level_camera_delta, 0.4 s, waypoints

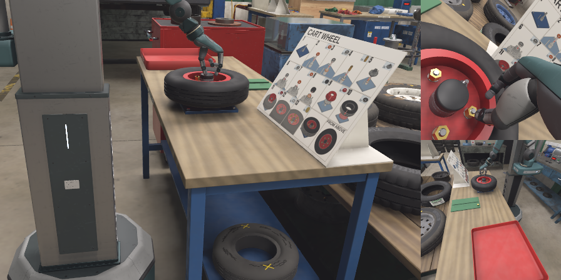R 17 320 1399, 0 100 0, 100 0 6, 12, tips 16 28 125, 16 66 125, 6 44 74. Base. Camera 1261, 2 39 92, 100 -5 0

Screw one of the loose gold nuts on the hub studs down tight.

R499525499500500500501t500499500i500501500m500500500 B500500500
